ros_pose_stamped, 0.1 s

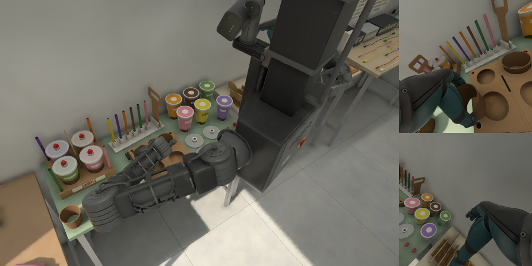R 327 -446 475, 0 0 -100, 100 0 0, 96, tips 15 -12 123, 21 106 124, 4 106 125, -13 107 122. L 417 222 124, 1 0 -100, -100 -8 -1, 69, tips 15 -5 125, 24 -89 125, 6 -90 125, -10 -42 56. Base. Camera -206 661 1151, 41 -53 -74, -75 -66 6
right_pose: {position: {x: 0.3272, y: -0.4458, z: 0.4750}, orientation: {x: 0.707, y: 0.707, z: 0.000, w: 0.000}}
right_gripper: {position: 0.0960}
right_thumb: {thumb_x: 0.0149, thumb_y: -0.0120, thumb_z: 0.1231}
right_index: {index_x: 0.0211, index_y: 0.1056, index_z: 0.1242}
right_middle: {middle_x: 0.0039, middle_y: 0.1063, middle_z: 0.1253}
right_ring: {ring_x: -0.0126, ring_y: 0.1067, ring_z: 0.1216}
left_pose: {position: {x: 0.4171, y: 0.2224, z: 0.1241}, orientation: {x: -0.736, y: 0.677, z: -0.001, w: 0.004}}
left_gripper: {position: 0.0689}
left_thumb: {thumb_x: 0.0154, thumb_y: -0.0053, thumb_z: 0.1246}
left_index: {index_x: 0.0240, index_y: -0.0888, index_z: 0.1255}
left_middle: {middle_x: 0.0061, middle_y: -0.0896, middle_z: 0.1250}
left_ring: {ring_x: -0.0101, ring_y: -0.0422, ring_z: 0.0564}
base: {forward: 0.0000, left: 0.0000, turn_left: 0.000}

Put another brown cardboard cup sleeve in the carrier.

right_pose: {position: {x: 0.3273, y: -0.4460, z: 0.4748}, orientation: {x: 0.707, y: 0.707, z: 0.000, w: 0.000}}
left_pose: {position: {x: 0.4048, y: 0.1683, z: 0.1281}, orientation: {x: -0.736, y: 0.677, z: -0.001, w: 0.003}}
left_gripper: {position: 0.0541}
left_thumb: {thumb_x: 0.0157, thumb_y: -0.0224, thumb_z: 0.1237}
left_index: {index_x: 0.0227, index_y: -0.0814, index_z: 0.1258}
left_middle: {middle_x: 0.0060, middle_y: -0.0799, middle_z: 0.1242}
left_ring: {ring_x: -0.0100, ring_y: -0.0414, ring_z: 0.0570}
base: {forward: 0.0000, left: -0.0001, turn_left: 0.000}
